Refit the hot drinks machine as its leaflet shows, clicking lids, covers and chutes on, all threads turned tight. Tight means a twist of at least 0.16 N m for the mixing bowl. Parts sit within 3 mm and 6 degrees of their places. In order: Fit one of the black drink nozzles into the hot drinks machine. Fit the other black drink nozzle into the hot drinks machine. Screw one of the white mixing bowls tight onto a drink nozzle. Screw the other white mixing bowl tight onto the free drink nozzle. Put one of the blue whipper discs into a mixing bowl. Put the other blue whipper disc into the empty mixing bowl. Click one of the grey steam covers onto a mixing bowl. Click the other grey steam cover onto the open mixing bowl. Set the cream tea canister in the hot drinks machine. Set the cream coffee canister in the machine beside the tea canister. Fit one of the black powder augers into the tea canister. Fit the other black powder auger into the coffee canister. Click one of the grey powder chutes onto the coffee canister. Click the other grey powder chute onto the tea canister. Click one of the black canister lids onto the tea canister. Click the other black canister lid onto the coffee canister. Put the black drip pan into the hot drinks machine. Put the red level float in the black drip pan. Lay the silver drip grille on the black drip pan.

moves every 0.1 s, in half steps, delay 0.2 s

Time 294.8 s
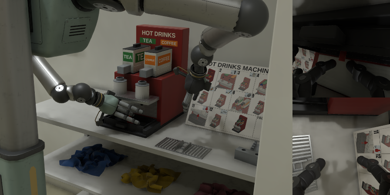C517 R543606572495589546553463576057t500462645i523603629m500536647r477602629e559514470 L482626600576551541447513584017t500518644i523419643m500483646r477420644e373560616

R498500497500498497500t500502500m500498500 L493496498i500484490m500499501r500484490
R491504484502486489500t500503500m500496500 L470486487t500501501i500488491r500488491
R486510471503470478500t500511498i500496503m500484497r500497503 L444476475i500492494
R481514459506458468500t500502500i500501500m500498500r500501500 L423470478i500495496r500493494
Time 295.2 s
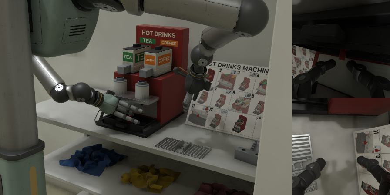C517 R543606572495589546551462577056t500462645i523603629m500536647r477602629e559514470 L481625599576551541447513584019t500519645i523404635m500482646r477404635e373560616

R479516453506454465500 L415468494i500497497e440476507
R478518451505452464500i500502498r500501499 L404472522e423452521
R479520453505450461500 L394476552i500499499e406428528
R478520454503450460500r500501499 L395478574i500496496r500496497e402410529
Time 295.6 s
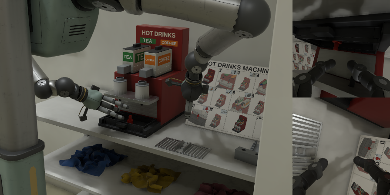C517 R539610563501587549514452586048t500466645i523602629m500531646r477602629e557514463 L465619596576551540447513584020t500520645i523399631m500482647r477401632e362557616

R477518452503452460500 L405476584i500496496e406400521
R479518453503452460500r500503497 L420476593r500498498e414398512
R480518450501452459500 L430474603i500496496e425400504
R480518450500452457500 L442474612i500496496
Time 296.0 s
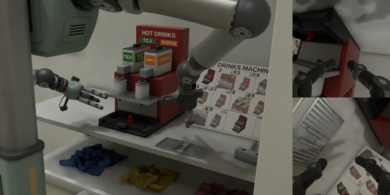C517 R535614553506585552468452582050t500465645i523602629m500533647r477601631e555513454 L443614613576551541447513584020t500520645i523400632m500482647r477398629e341539621

R480518450500452457500 L454474618i500496496
R481520452499452458500 L470476620
R481520454499454458500 L481480614
R482522456499454458500 L489482598
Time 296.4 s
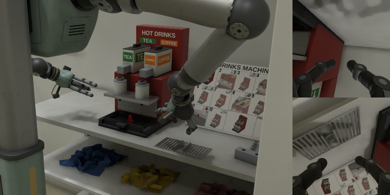C517 R531619541513582556424472559050t500465645i523602629m500533647r477600631e551512445 L431608641576550541447513584020t500520645i523400632m500482647r477397629e325516620

R486524465498460461500 L496486571
R495530486498474474500 L498492537501498502500
R502534509499488488500
R504520512 L499498498
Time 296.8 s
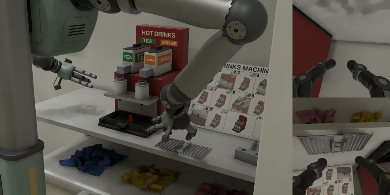C517 R528623534517579559407493536050t500465645i523602629m500533647r477600631e549514443 L429606657576551541447513584020t500520645i523401632m500482647r477397629e323513619

R501506504 L500498497500500500500
hold
hold
L499498498
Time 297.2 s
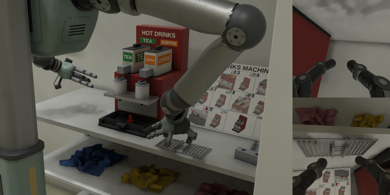C517 R528627536517579559406496533050t500465645i523602629m500533647r477600631e550518447 L429606657575551541446512583020t500520645i523401632m500482647r477397629e323513619

hold
R502506506
R505520514e508514524
R507530520
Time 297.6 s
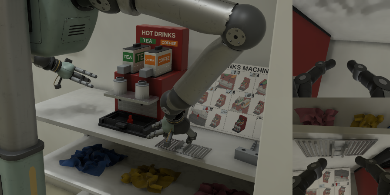C517 R528627536517579559406495533050t500465645i523602629m500533647r477600631e550518447 L429606657575551541446512583020t500520645i523401632m500482647r477397629e323513619

R508534521
R507534520t500504500m500496500r500502498
R507530520500498500500t500507500m500493500
R504522515t500511500m500490500
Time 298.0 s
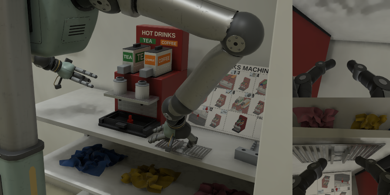C517 R530635541517579559406496533050t500465645i523602629m500533647r477600631e552524454 L429606657575551541446512583020t500520645i523401632m500482647r477397629e323513619

hold
Rt500510497i500499501m500486496r500502498
R498502497t500522492i500497503m500468486r500499501
Rt500534484i500495504m500452472r500496503
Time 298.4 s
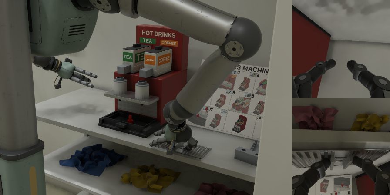C517 R531638543517579559406496532037t500471646i523602629m500527647r477600632e552526456 L429606657575551541446512583020t500520645i523401632m500482647r477397629e323513619

Rt500536483i500494505m500451470r500494505
Rt500537482i500494505m500450470r500493505
Ri500494505m500451470r500493505
Ri500493505
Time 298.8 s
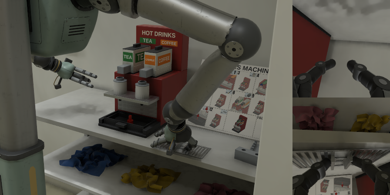C517 R531638543517579559406497533035t500472645i523598633m500525646r477595635e552526456 L429606657576551541446512583020t500520645i523401632m500482647r477397629e323513619

R497484500i500493504r500494504
R491456502i500493504
R471436512i500493504m500452472
R438432527500500500500t500533485i500493504m500457476r500498501
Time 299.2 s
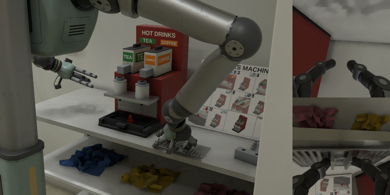C517 R531636543517579559406496533031t500473645i523590639m500522645r477588640e552526456 L429606657575551541446512583020t500520645i523401632m500482647r477397629e323513619

R411430542t500527489i500493504m500463483r500498501
R399434546t500530487i500493504m500459479e506530548
R392442549503500500500t500533484i500494503m500455474r500498501e502550566
R389456552t500535483i500494503m500453471e488576584
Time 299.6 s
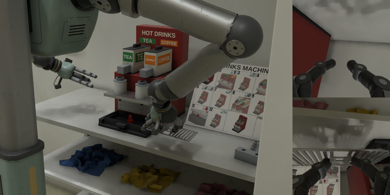C517 R513619551517579559405496532032t500474644i523584642m500523646r477585642e553526459 L429606657575551541446512583020t500520645i523401632m500482647r477397629e323513619

R392476546i500494503e473594593
R406490541r500498501e454604585
R419498536e432610576
R426504531503502500500e414608572
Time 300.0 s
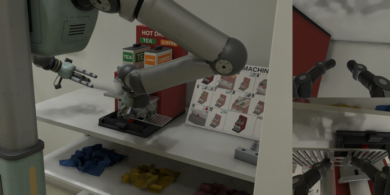C517 R493613561517579559405496532031t500474644i523582643m500523646r477584643e550540473 L429606658575551541446512583020t500520645i523401632m500482647r477397629e323513619

R432512529e404598562
R436518528e399586542
R442520529e392578504
R458526527e416554478
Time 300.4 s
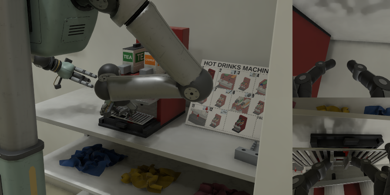C517 R476615568516579560406495532031t500474644i523582643m500523646r477582644e533562488 L429606657575551541446512583020t500520645i523401632m500482647r477397629e323513619

R476530521e453528478
R491518512e483510488
R500504503500500500500
hold
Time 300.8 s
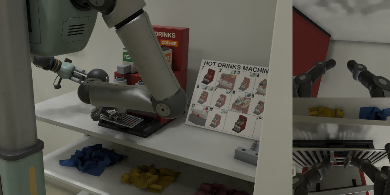C517 R467621574517578560406495533031t500474644i523582643m500523646r477582644e515575486 L429606657576551541446512583020t500520645i523401632m500482647r477397629e323513619

hold
R511502514505502494500
R523506533510504490500
R526508541510504487500
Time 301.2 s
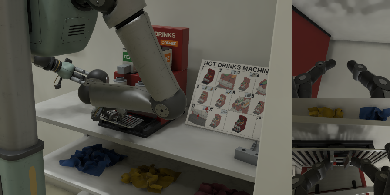C517 R468621575517578560406496533031t500474644i523582643m500523646r477582644e515575486 L429606658576551541446512583020t500520645i523401632m500482647r477397629e323513619

R525510539510504487500
R525510539510504487500
R523508538510504490500
R522506536
